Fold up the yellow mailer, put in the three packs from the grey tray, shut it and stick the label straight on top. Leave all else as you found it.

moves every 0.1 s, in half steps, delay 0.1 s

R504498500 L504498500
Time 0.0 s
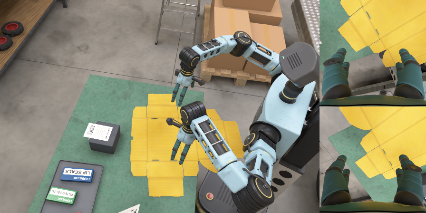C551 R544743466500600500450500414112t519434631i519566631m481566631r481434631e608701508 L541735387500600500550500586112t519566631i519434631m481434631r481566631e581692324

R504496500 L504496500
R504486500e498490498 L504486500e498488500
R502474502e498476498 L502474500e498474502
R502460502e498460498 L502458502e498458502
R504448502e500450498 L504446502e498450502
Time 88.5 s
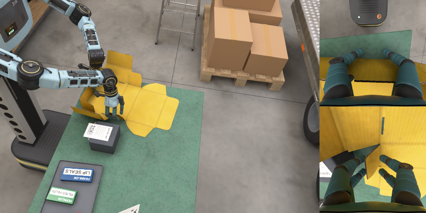C551 R464771450510598484530512595029t518478631i519523631m481522631r481477631e389695438 L429779505482598505526500596041t519528631i519472631m481472631r481528631e409716572

Lr500506502
R502502500
R502504500 Lm500496501
hold
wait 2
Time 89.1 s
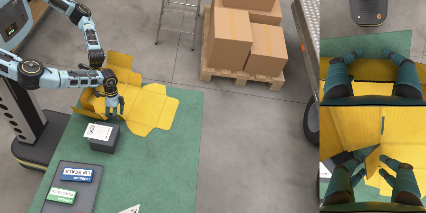C551 R464771450510598484530512595029t518478631i519523631m481522631r481477631e389695439 L429779505482598505526500596041t519528631i519472631m481472631r481528631e409716572

Rm500492500r500508500 Lr500507502
Rm500483494r500515496
Rm500483494r500516496
Rm500483493r500515495
Rm500484492r500511496
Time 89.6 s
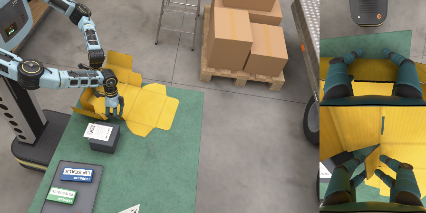C551 R464771450510598484530512595029t518478631i519523631m481509627r481489629e389695439 L429779505482598505526500596041t519528631i519472631m481472631r481528631e409716572

Rm500485491r500514495
Rm500485491r500515494
Rm500485491 Lr500508502
Rr500514493
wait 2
R499494510494500503500 Lm500496500
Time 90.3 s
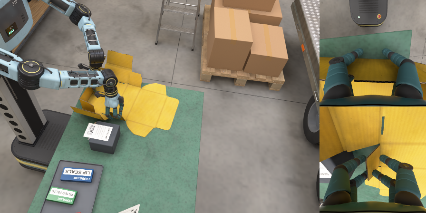C551 R464772450510598484530512595029t518478631i519523631m481505626r481492629e389695439 L429779505482598505526500596041t519528631i519472631m481472631r481528631e409716572

R498486520490502503500
R489478529491502505500
R479474529495500507500 Lm500496501r500509502
R466472524501500512500
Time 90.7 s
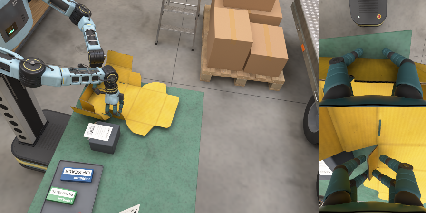C551 R464769453508598480531517594029t518478631i519523631m481505626r481492629e390694441 L429779505482598505526500597041t519528631i519472631m481471631r481527631e409716572

R456472519504500518500
R448476518509500525500
R440480519513500529500
R440488519516500532500
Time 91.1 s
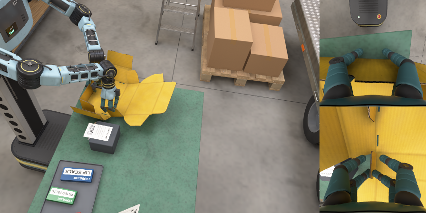C551 R456765457498598483529517594029t518478631i519523631m481505626r481491630e389692437 L429779505482598505526500597041t519528631i519472631m481471631r481528631e409716572

R441498517516500530500
R449508516510500515500e487504475 Lr500510502
R455514513503500494500e478500450 Lm500497502
R461520510497500476500
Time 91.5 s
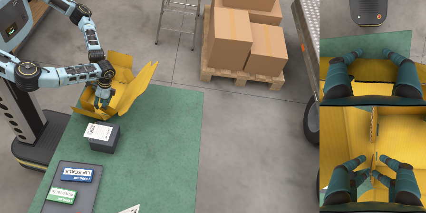C551 R447765459486598490527514595029t518478631i519523631m481504625r481491630e388693434 L429779505482598505526500597041t519528631i519472631m481471631r481528631e409716572

R463524510492500467500
R465526510492502465500
R471526509494500464500
R475526509496500466500
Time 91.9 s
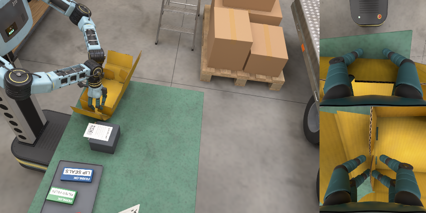C551 R442768461504599485529513595029t518478631i519523631m481504625r481491630e383693424 L429779505482598504526500597040t519528631i519472631m481472631r481528631e408716572

R479524506499498470500 Lm500496501
R485520506500500480500
hold
hold
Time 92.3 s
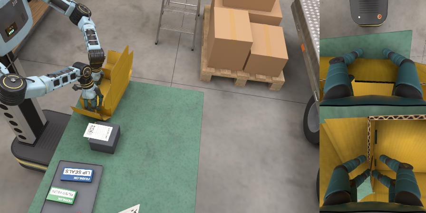C551 R439771462520597484530509595029t518478631i519523631m481504625r481491630e378694418 L429779505482598504526500597040t519528631i519472631m481472631r481528631e408716572

Lr500510502
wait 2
Rt500518498i500489500
Rt500519497i500483494
Ri500483494 Li500499500
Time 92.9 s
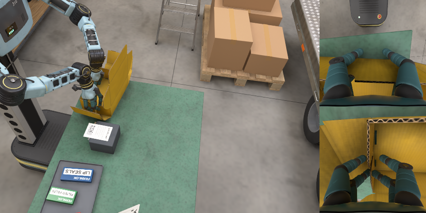C551 R439772462520597484531509595022t518482631i519521632m481504625r481491630e378694418 L429779505482598504526500597040t519528631i519472631m481472631r481528631e408716572

Rt500507498i500483492
Rt500505499i500484492 Lm500495501
Rt501508498i500484492
Rt501512496i500484491
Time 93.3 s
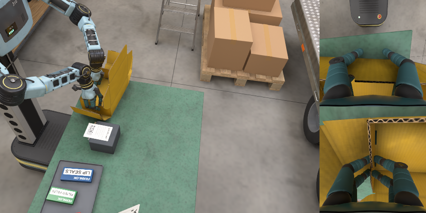C551 R439772462520597484531509595000t518494630i519508628m481504625r481491630e378694418 L429779505482598504526500597040t519528631i519472631m481472631r481528631e408716572

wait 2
Rt499505497
Rt499507495
Rt499509492
Rt500512490
Rt500515490
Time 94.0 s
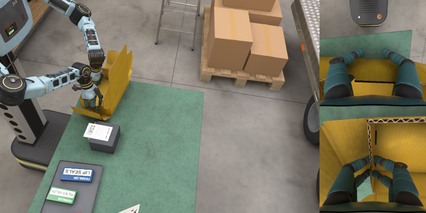C551 R438772462520597484531509595000t518494629i519508628m481504625r481491630e378694418 L429779505482598505526500597040t519528631i519472631m481472631r481528631e409716572

Rt501517490
L498510504500500498500r500511502
L494496505496502486500i500498500
R500504502 L492472505493504477500
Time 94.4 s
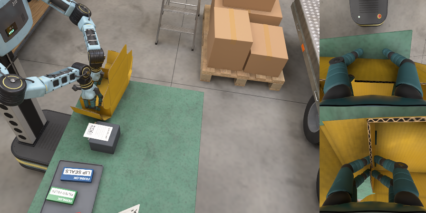C551 R438772462521597484531509595000t519495628i519508628m481504625r481490630e378694418 L428779505483598504526500597040t519528631i519472631m481472631r481528631e408716573

R500506502 L491442505493504475500i500499500
R500506500 L492412505493502477500i500501500m500502500r500497500
L496394504494502481500m500504499r500492499
L509384509490500487500r500491498
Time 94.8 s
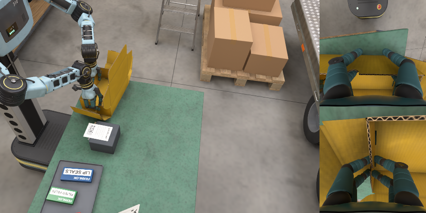C551 R439772462520597484531509595000t519495628i519508627m481504625r481490630e378694417 L428772506497600501528500596042t519528631i519471631m481468632r481537633e409715579

L526384515489500493500e524456532
L547390525486500502500
L564400533483500508500
L571410536481502512500
